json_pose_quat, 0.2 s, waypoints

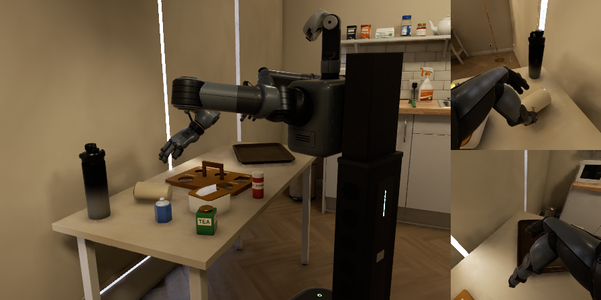R 600 -106 1002, 48 31 -82, 55 -84 0, 96, tips 17 -13 122, 29 106 123, 6 107 125, -18 107 121. L 494 390 920, 53 23 -82, 40 -92 0, 55, tips 17 -11 123, 27 -83 125, 6 -83 125, -13 -41 66. Base. Camera -706 1087 1269, 75 -61 -24, -64 -77 -3
{"right": {"position": [0.600, -0.106, 1.002], "rotation": [0.085, -0.915, -0.272, -0.286], "gripper": 0.096, "thumb": [0.017, -0.013, 0.122], "index": [0.029, 0.106, 0.123], "middle": [0.006, 0.107, 0.125], "ring": [-0.018, 0.107, 0.121]}, "left": {"position": [0.494, 0.390, 0.920], "rotation": [0.060, -0.934, -0.195, -0.294], "gripper": 0.055, "thumb": [0.017, -0.011, 0.123], "index": [0.027, -0.083, 0.125], "middle": [0.006, -0.083, 0.125], "ring": [-0.013, -0.041, 0.066]}, "base": [0.000, 0.000, 0.000]}

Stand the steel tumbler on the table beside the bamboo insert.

{"right": {"position": [0.598, -0.106, 1.003], "rotation": [0.085, -0.914, -0.272, -0.288], "index": [0.029, 0.106, 0.124]}, "left": {"position": [0.492, 0.390, 0.921], "rotation": [0.059, -0.933, -0.195, -0.295], "index": [0.027, -0.083, 0.124], "ring": [-0.014, -0.041, 0.067]}, "base": [0.017, 0.000, 0.002]}
